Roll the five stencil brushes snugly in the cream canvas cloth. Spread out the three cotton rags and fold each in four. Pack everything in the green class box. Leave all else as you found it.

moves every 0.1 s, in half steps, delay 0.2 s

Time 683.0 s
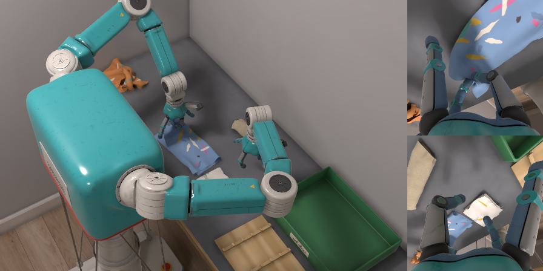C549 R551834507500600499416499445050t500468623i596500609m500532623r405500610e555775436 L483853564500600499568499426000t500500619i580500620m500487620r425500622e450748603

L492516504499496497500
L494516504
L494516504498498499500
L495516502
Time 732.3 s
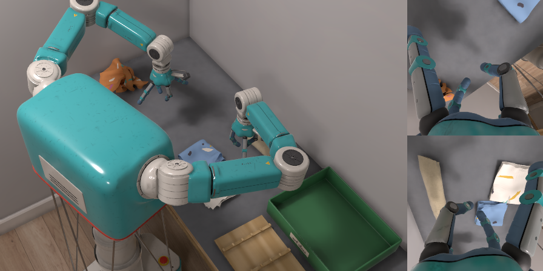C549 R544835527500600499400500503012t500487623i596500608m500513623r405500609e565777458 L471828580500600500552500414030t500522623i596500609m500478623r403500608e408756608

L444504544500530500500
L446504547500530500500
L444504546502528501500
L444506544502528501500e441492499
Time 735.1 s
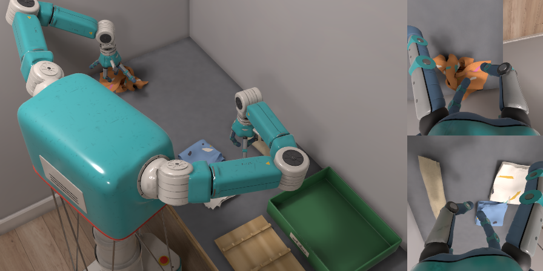C549 R544835526500600500400500504012t500487623i596500608m500513623r405500609e566777458 L419844620500600500460500409030t500522623i596500609m500478623r403500608e356758605

Le510478501
Le516470501
Le516472501
L500498500500502500500e521470501
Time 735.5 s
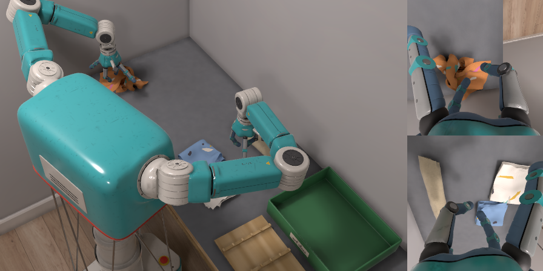C549 R544835526500600500400500504012t500487623i596500608m500513623r405500609e565777458 L419844620500600500460500409030t500522623i596500609m500478623r403500608e358756606

Le521470501
Le522468499
L499496497e522470499
Le526468498
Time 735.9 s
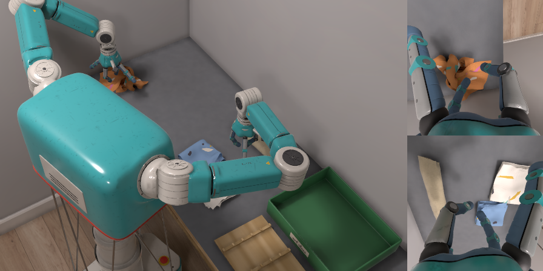C549 R544835526500600500400500504012t500487623i596500608m500513623r405500609e565777458 L419845620500600499459499409030t500522623i596500609m500478623r403500608e363748606

Le528470499
Le530468498
Le533468497
Le527476497
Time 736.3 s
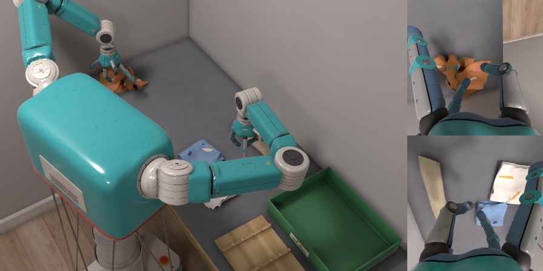C549 R544835526500600500400500504012t500487623i596500608m500513623r405500609e565777458 L419844620500600499459499409030t500522623i596500609m500478623r403500608e369741605

hold
hold
hold
L493506502
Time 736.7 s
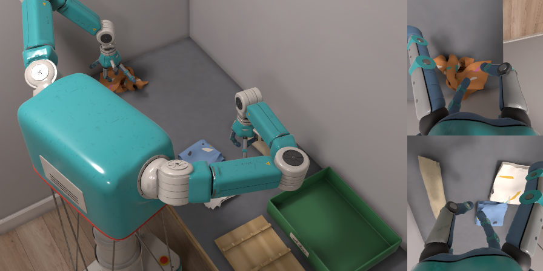C549 R544835526500600499400500504012t500487623i596500608m500513623r405500609e565777458 L419844620500600499459499409030t500522623i596500609m500478623r403500608e372738605

L487514506e490516505
L482520509502498501500e481526506
L478524509e479528505
L478526509e482528504
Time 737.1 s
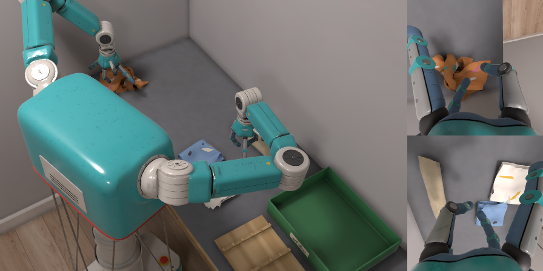C549 R544835526500600500400500504012t500487623i596500608m500513623r405500609e565777458 L417847621500600499459499409030t500522623i596500609m500478623r403500608e371739605

L480524510e480528504
L480524510501498498500e478530503
L480522510e480528502
L482520509e487524502
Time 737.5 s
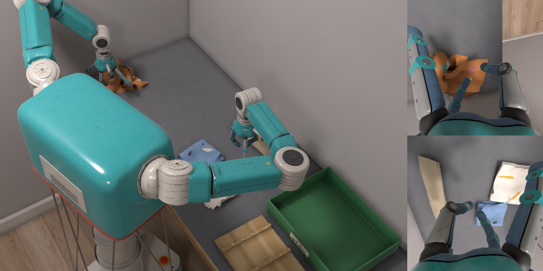C549 R544835526500600499400500504012t500487623i596500608m500513623r405500609e565777458 L413853623500600500460500408030t500522623i596500609m500478623r403500608e367746606

L487514506e491518501
L492506504500500500500
hold
hold
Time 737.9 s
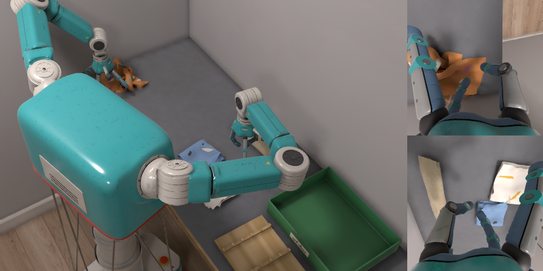C549 R544835526500600500400500504012t500487623i596500608m500513623r405500609e566777458 L410857625500600500461500408030t500522623i596500609m500478623r403500608e364750607

hold
L498506499
L496516501e501516504
L495520502e501518504
